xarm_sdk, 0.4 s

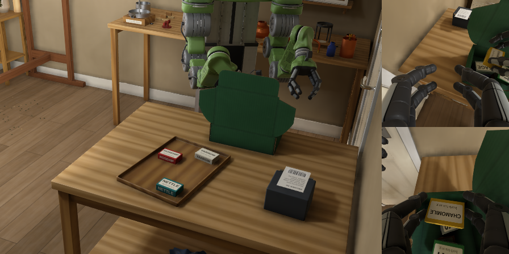R 607 -23 122, 38 66 -65, 86 -50 -1, 63, tips 18 -39 146, 18 39 147, -18 41 147, -18 -41 147. L 540 141 162, 75 -13 -65, -17 -99 0, 31, tips 18 23 147, 18 -24 147, -18 -24 147, -18 24 147. Base. Camera 1992 -539 808, -87 16 -46, 15 99 5
right.set_servo_cartesian([607.3, -22.7, 122.5, -179.2, -49.7, 59.1])
right.set_gripper_position(423)
right.move_thumb(18.4, -39.3, 146.4)
right.move_index(18.4, 39.4, 146.8)
right.move_middle(-18.4, 40.9, 146.5)
right.move_ring(-18.4, -41.1, 146.6)
left.set_servo_cartesian([540.2, 140.9, 162.2, 179.9, -49.8, -9.8])
left.set_gripper_position(209)
left.move_thumb(18.4, 23.5, 146.8)
left.move_index(18.4, -23.6, 146.5)
left.move_middle(-18.4, -23.6, 146.5)
left.move_ring(-18.4, 23.6, 146.6)
base.move(0.0, 0.0, 0.0)

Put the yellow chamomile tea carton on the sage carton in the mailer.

right.set_servo_cartesian([609.3, -20.8, 120.3, -180.1, -49.9, 59.7])
right.set_gripper_position(425)
right.move_thumb(18.4, -39.4, 146.4)
right.move_index(18.4, 39.7, 146.8)
right.move_middle(-18.4, 28.1, 144.6)
right.move_ring(-18.4, -29.5, 145.6)
left.set_servo_cartesian([539.6, 140.7, 162.5, 179.9, -49.8, -9.9])
left.set_gripper_position(211)
left.move_thumb(18.4, 23.7, 146.8)
left.move_index(18.4, -24.4, 146.3)
left.move_middle(-18.4, -24.4, 146.3)
left.move_ring(-18.4, 24.4, 146.3)
base.move(-0.1, 0.1, 0.0)
